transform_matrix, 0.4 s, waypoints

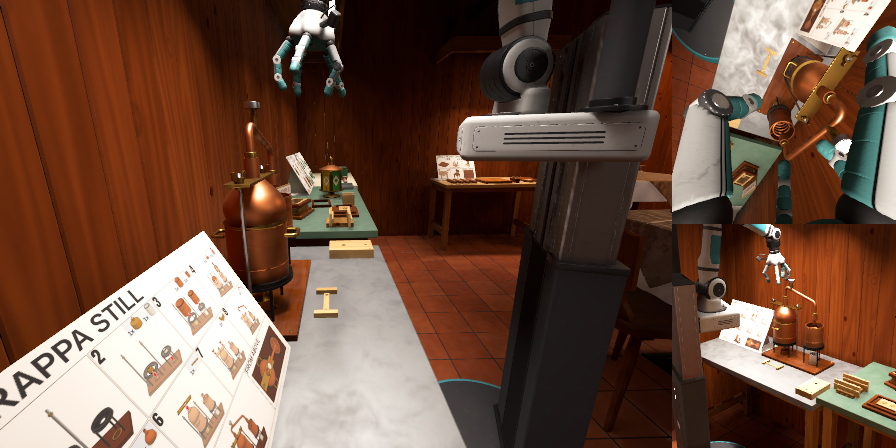R 501 161 540, 14 5 -99, 99 -10 13, 89, tips 0 -53 147, 112 -36 129, 31 43 146, -30 43 147, -113 -37 129. Base. Camera 189 844 425, 33 -91 -26, -94 -34 -2
matrix: 0.092 0.986 0.138 0.501 0.994 -0.100 0.050 0.161 0.063 0.133 -0.989 0.540; gripper: 0.089; thumb: 0.000 -0.053 0.147; index: 0.112 -0.036 0.129; middle: 0.031 0.043 0.146; ring: -0.030 0.043 0.147; little: -0.113 -0.037 0.129
base: 0.000 0.000 0.000

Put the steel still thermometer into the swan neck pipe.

matrix: 0.092 0.987 0.132 0.499 0.994 -0.099 0.048 0.160 0.061 0.127 -0.990 0.541; gripper: 0.090; index: 0.112 -0.037 0.129; ring: -0.031 0.043 0.147; little: -0.113 -0.037 0.130
